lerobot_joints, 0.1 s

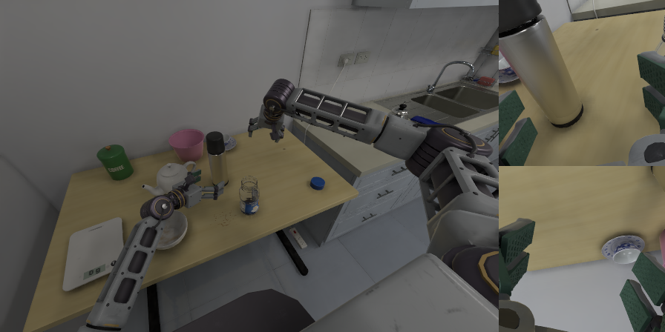R joints 75 61 -71 98 -121 74 70, 701 -373 1106, 52 -11 -85, 48 86 18, 94. L joints 22 5 -33 86 -122 38 -43, 661 -127 979, 51 -81 -29, -85 -53 0, 105. Torso joints 435. Camera 104 -38 1529, 69 -31 -66, -41 -91 0
{"right_j1.pos": 74.6, "right_j2.pos": 61.2, "right_j3.pos": -71.5, "right_j4.pos": 98.0, "right_j5.pos": -120.5, "right_j6.pos": 74.1, "right_j7.pos": 69.6, "right_grip.pos": 84, "left_j1.pos": 22.4, "left_j2.pos": 4.9, "left_j3.pos": -32.5, "left_j4.pos": 85.7, "left_j5.pos": -122.4, "left_j6.pos": 37.9, "left_j7.pos": -42.7, "left_grip.pos": 94, "t1.pos": 435.5}

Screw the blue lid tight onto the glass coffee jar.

{"right_j1.pos": 74.6, "right_j2.pos": 68.9, "right_j3.pos": -75.6, "right_j4.pos": 101.2, "right_j5.pos": -119.3, "right_j6.pos": 67.9, "right_j7.pos": 49.3, "right_grip.pos": 84, "left_j1.pos": 18.2, "left_j2.pos": 5.9, "left_j3.pos": -33.9, "left_j4.pos": 90.0, "left_j5.pos": -123.3, "left_j6.pos": 36.8, "left_j7.pos": -42.5, "left_grip.pos": 97, "t1.pos": 434.1}
